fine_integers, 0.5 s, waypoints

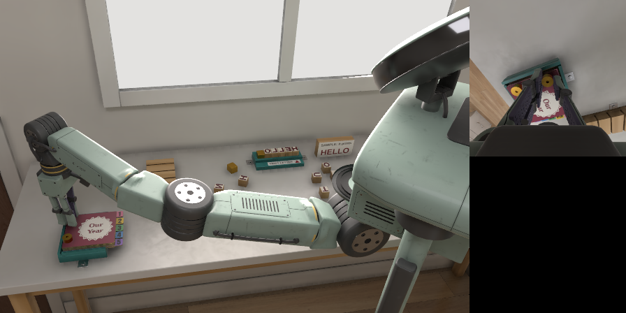R 848 268 62, 0 0 -100, 39 -92 0, 20. Base. Camera 81 703 815, 44 -68 -58, -83 -56 2
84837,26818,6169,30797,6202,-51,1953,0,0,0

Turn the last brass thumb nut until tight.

84836,26826,6175,27204,15698,-49,3453,-17,-17,0
